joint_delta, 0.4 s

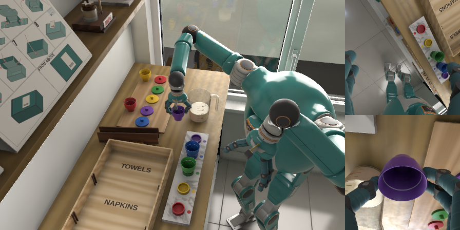R joints 109 100 -93 130 100 -89 87, 335 -366 109, -12 -17 -98, 80 -60 1, 58, tips 0 -39 145, 12 36 146, -12 37 147. L joints 117 74 -46 87 -71 114 -28, 470 247 412, 21 -20 -96, 16 -96 23, 126, tips 0 75 145, 12 -74 147, -12 -74 147. Torso joints 446. Base. Camera 939 663 1170, -36 -65 -67, -86 51 -3

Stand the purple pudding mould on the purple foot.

R536351518545544514695485t500511498i500491499m500490499 L502501501499500501500500 T499 B500500500
